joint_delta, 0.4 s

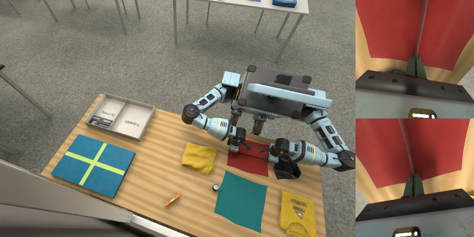R joints 130 36 -101 129 89 -81 2, 385 -117 14, 0 1 -100, 100 -1 0, 2. L joints 118 35 -89 129 86 -92 2, 380 114 14, 0 1 -100, -100 1 0, 2. Torso joints 309. Base. Camera 937 -291 1136, -51 -19 -84, -32 95 -2

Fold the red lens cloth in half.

R508504509507512493502499 L508502508504514493502499 B500500500
